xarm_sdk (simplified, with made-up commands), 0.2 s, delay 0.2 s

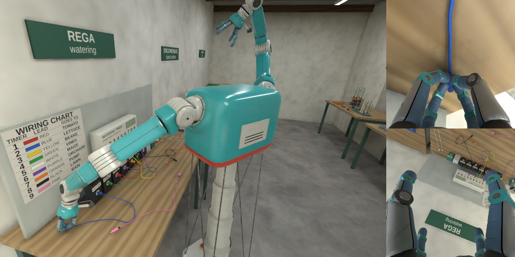R 286 -183 875, 57 28 -77, -26 95 15, 126, tips 0 -73 123, 72 0 123, 0 72 123, -72 0 123. L 282 715 17, 5 23 -97, -81 -56 -17, 5, tips 0 5 121, 9 0 121, 0 -13 124, -13 0 123. Base. Camera -561 677 777, 73 -58 -36, -60 -80 5
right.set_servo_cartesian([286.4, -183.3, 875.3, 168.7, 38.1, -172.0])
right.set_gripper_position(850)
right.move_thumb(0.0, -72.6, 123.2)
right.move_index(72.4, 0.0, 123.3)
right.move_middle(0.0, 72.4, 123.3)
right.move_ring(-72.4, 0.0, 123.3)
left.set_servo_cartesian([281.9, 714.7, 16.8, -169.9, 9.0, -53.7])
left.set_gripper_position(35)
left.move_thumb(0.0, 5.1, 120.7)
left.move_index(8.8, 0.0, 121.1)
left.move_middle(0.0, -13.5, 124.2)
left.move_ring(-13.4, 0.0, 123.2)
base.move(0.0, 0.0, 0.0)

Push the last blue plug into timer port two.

right.set_servo_cartesian([286.7, -182.6, 875.5, 168.7, 38.1, -171.9])
left.set_servo_cartesian([303.9, 662.4, 64.3, -169.9, 9.1, -55.2])
left.set_gripper_position(0)
left.move_thumb(0.0, -7.8, 111.8)
left.move_index(-10.3, 0.0, 107.1)
left.move_middle(0.0, 14.5, 105.3)
left.move_ring(12.6, 0.0, 106.3)
